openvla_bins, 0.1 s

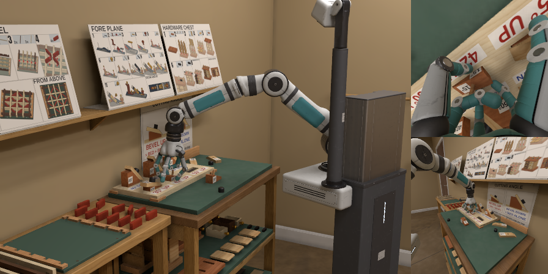R -144 159 2070, -10 98 18, -87 -18 46, 50, tips 0 -33 143, 109 -35 131, 19 26 146, -20 26 146, 20 6 93. Base. Camera 1473, 0 -98 -22

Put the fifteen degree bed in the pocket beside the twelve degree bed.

128 128 128 128 128 128 90 128 128 130 128 128 128 127 127 128 128 128 128 128 128 128 128 128 128
